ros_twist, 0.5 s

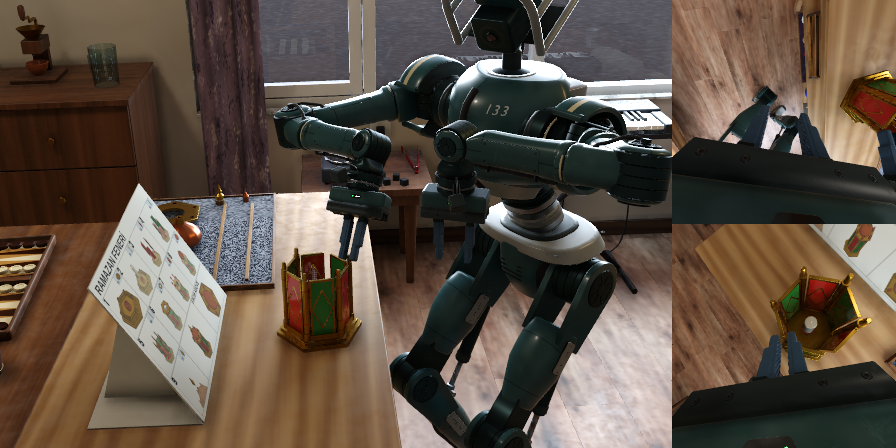R 445 19 159, 48 30 -83, 53 -85 1, 11. L 338 192 197, 0 0 -100, 60 -80 0, 40. Base. Camera 1232 1194 880, -49 -76 -42, -83 56 -3

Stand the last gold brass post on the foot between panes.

right_twist: {linear: {x: 0.000, y: -0.002, z: 0.030}, angular: {x: 0.00, y: 0.00, z: 0.00}}
right_gripper: {position: 0.020}
left_twist: {linear: {x: 0.000, y: 0.000, z: 0.000}, angular: {x: 0.00, y: 0.00, z: 0.00}}
left_gripper: {position: 0.040}
cmd_vel: {linear: {x: 0.000, y: 0.000}, angular: {z: 0.000}}
